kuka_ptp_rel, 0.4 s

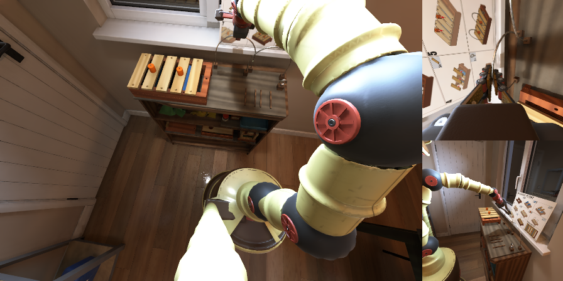R joints -18 -8 33 82 -23 35 124, 703 156 211, 67 -2 -75, -74 2 -67, 4. Torso joints 23. Base. Camera 33 200 627, 36 4 -93, 12 -99 0

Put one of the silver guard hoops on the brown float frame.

PTP_REL {A1 -0.79, A2 0.85, A3 -5.86, A4 -5.13, A5 4.84, A6 9.27, A7 -6.64}
GRIP(0.0)
